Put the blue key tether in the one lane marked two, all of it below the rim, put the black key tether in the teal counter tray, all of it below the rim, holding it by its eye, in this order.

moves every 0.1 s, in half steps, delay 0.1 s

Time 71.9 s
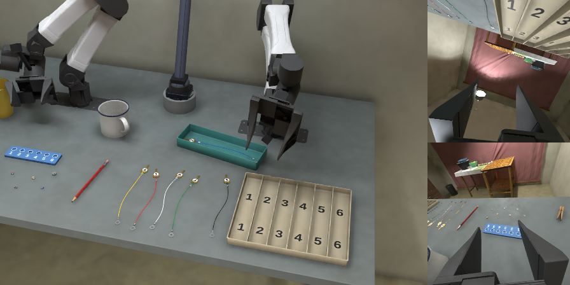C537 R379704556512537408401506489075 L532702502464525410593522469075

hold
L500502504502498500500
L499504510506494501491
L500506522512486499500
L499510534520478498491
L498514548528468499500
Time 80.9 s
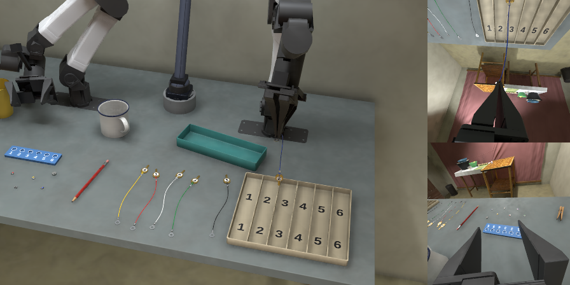C537 R379704556512537408401506489075 L537675486481581444596502471002

hold
hold
hold
L500500496
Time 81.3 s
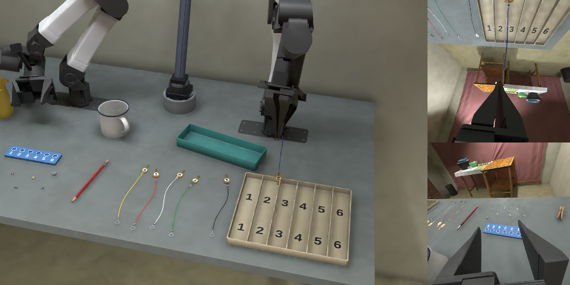C537 R379704556512537408401506489075 L537675486481581444596502471002

L498502498
L494506499500500502500
L490512501502500502500
L485520507504500504500
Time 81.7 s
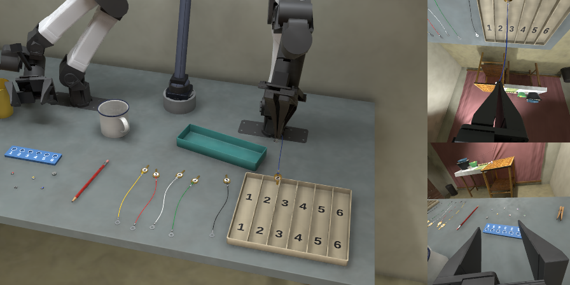C537 R379704556512537408401506489075 L537676486481580444596502471003

L479526508504500504500
L477534506504498504500
L478542504
L480552500502498502500
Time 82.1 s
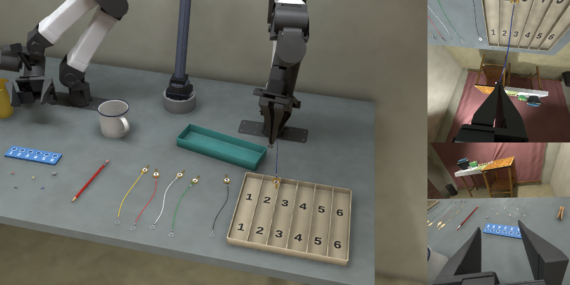C537 R379704556512537408401506489075 L534681487479581446596505472003

L487566491502500502500
L492580479502500500500
L495592467504500498500
L496604457506498497500
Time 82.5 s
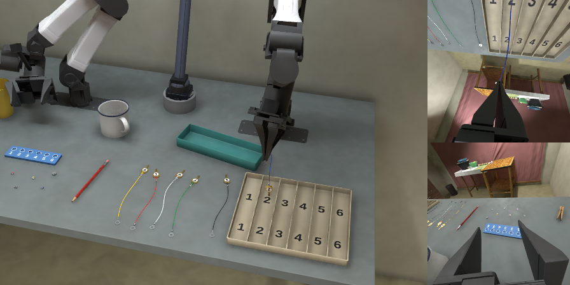C537 R379704556512537408401506489075 L531692485479582447596506472002

L494610451508498497500
L493612447509500495500
L493610449509500495500
L494610453
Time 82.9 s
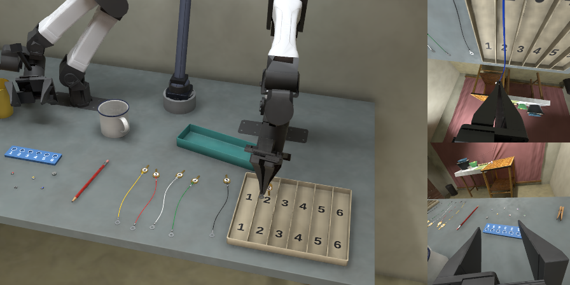C537 R379704556512537408401506489075 L531709476481584450596505473002

L497606464506500497500
L497596472
L498578478504500498500
L497562486
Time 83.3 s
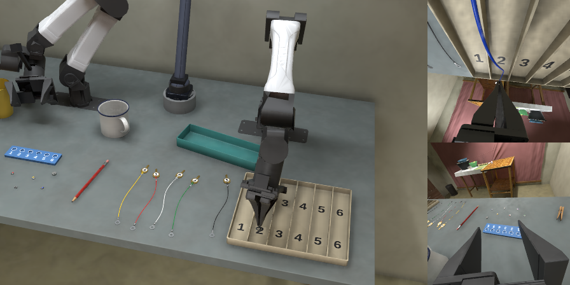C537 R379704556512537408401506489075 L530726469482586452596505473003

L499542494
L500530500
hold
hold
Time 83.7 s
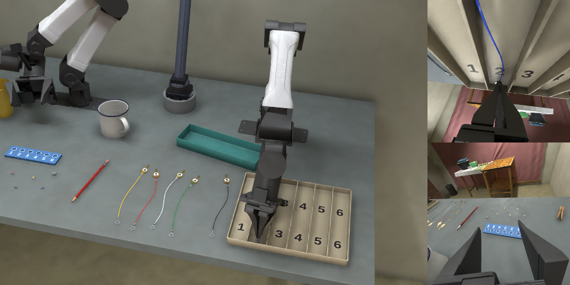C537 R379704556512537408401506489075 L530732468482586453596505473003

hold
hold
hold
hold
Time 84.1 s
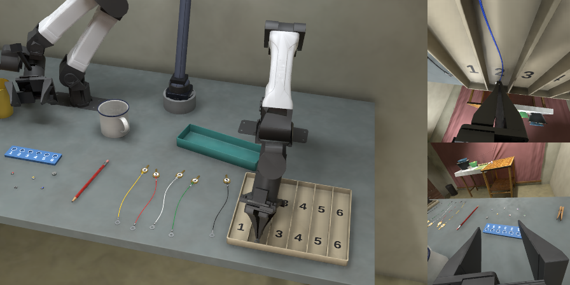C537 R379704556512537408401506489075 L530732468482586452596505473003

hold
hold
hold
hold
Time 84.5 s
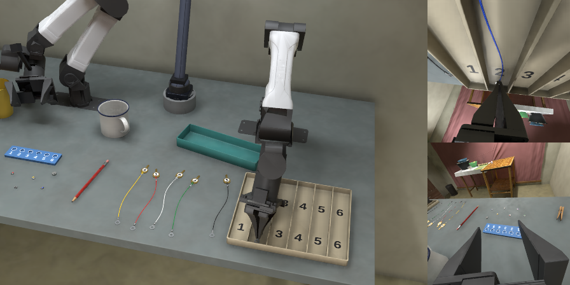C537 R379704556512537408401506489075 L530732468482586452596505473003

hold
L502508502502500498514
hold
hold
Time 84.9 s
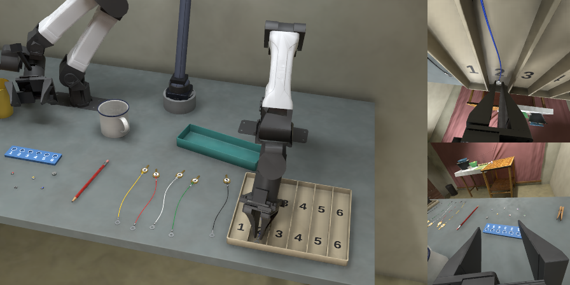C537 R379704556512537408401506489075 L530733468483586453596504473017

L500504502500500500500
hold
L498504502
hold
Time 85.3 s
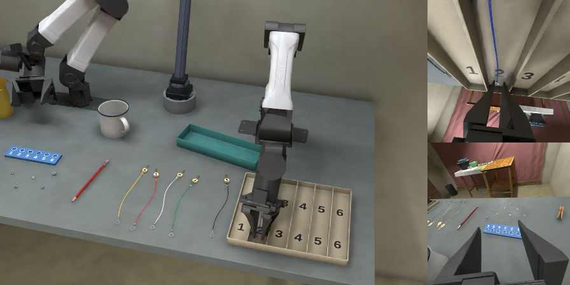C537 R379704556512537408401506489075 L530733468483586453596505473016

hold
hold
L502496502
L502488504
L499470508
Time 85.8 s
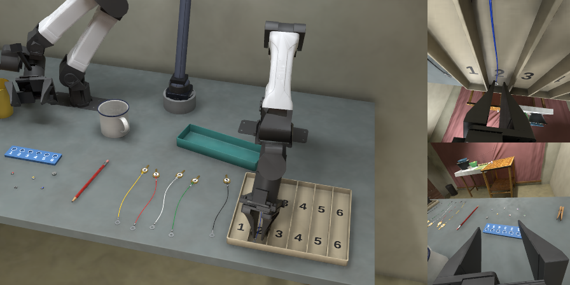C537 R379704556512537408401506489075 L530733468483586453596505473017

L499450508
L489438507498496500500
L471438507496492500500
L441454511494486497500
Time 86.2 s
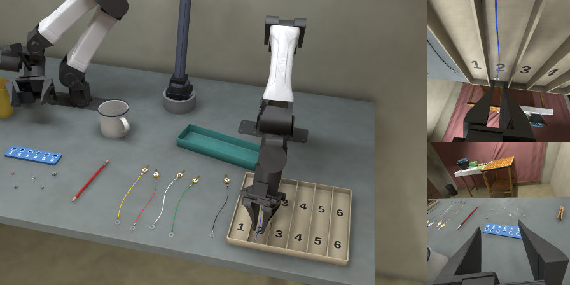C537 R379704556512537408401506489075 L530727469483587453596505474017

L414472514494482497500
L400494519494480497500
L402510521494480497500
L420520515494482499500
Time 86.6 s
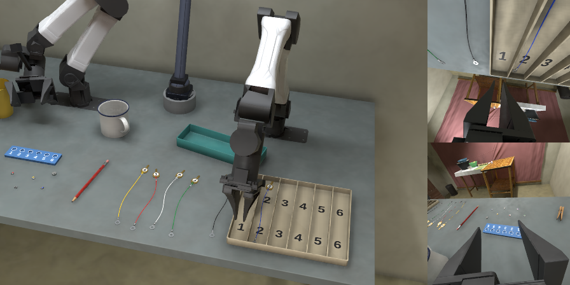C537 R379704556513537408401506489075 L517722472489586450598503482017

L443528511496486500500
L467530509500492498500
L487526507
hold
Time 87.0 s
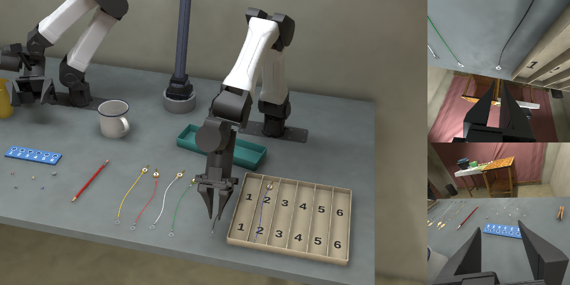C537 R379704556512537408401506489075 L506725473493584446600502491017

hold
L500506500
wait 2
L500512498
L498518498
